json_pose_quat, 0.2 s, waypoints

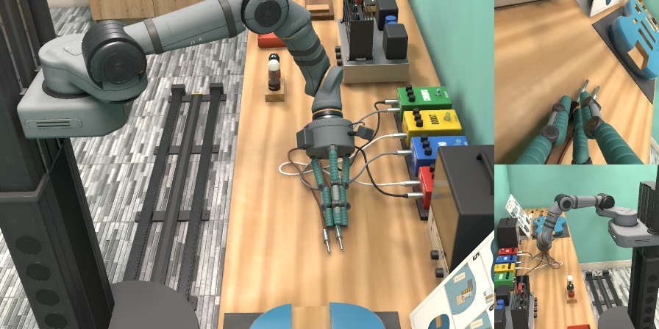R 579 -192 21, 5 -78 -62, 3 -62 78, 17. Base. Camera 497 -1173 884, -7 80 -59, 100 4 -6
{"arm": {"position": [0.579, -0.192, 0.021], "rotation": [0.436, 0.900, 0.025, 0.014], "gripper": 0.017}, "base": [0.000, 0.000, 0.000]}

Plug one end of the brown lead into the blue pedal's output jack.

{"arm": {"position": [0.578, -0.193, 0.017], "rotation": [0.435, 0.900, 0.025, 0.013], "gripper": 0.000}}
